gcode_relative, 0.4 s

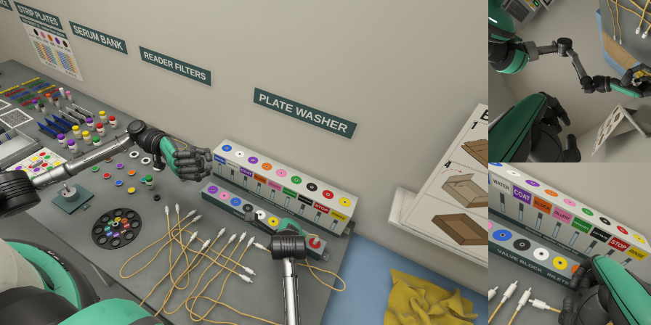R 489 -220 47, 2 23 -97, 100 -5 1, 6, tips 17 32 106, 18 62 108, 6 43 75, -10 40 66, -21 39 59. L 464 -28 277, 54 -84 10, 84 54 0, 6, tips 17 -32 106, 18 -62 108, 6 -44 74, -10 -40 66, -21 -39 59. Base. Camera 77 -306 754, 63 32 -70, 51 -86 7

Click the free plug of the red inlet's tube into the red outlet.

T1 G91 G1 X-10.6 Y18.6 Z-26.4 A13.1 B-0.2 C-6.1 S5.8
